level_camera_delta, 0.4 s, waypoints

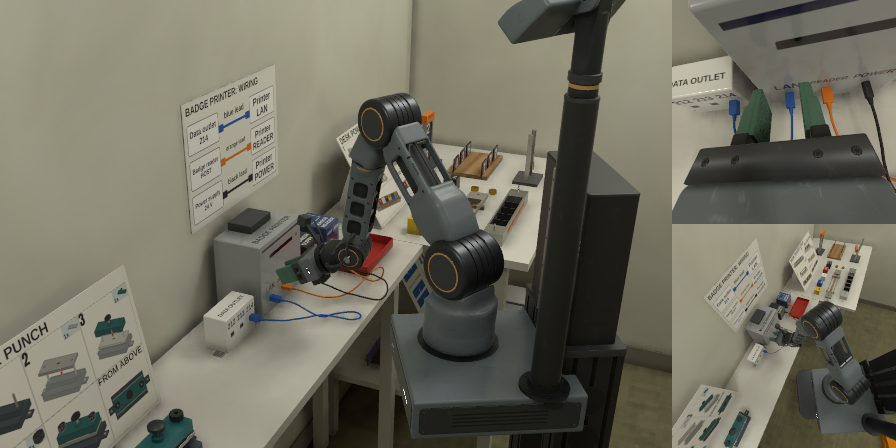R -113 858 1629, -81 48 35, 40 0 92, 34. Base. Camera 978, 0 41 91, 100 0 0

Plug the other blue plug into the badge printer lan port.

R534435485499500501500 B500500500
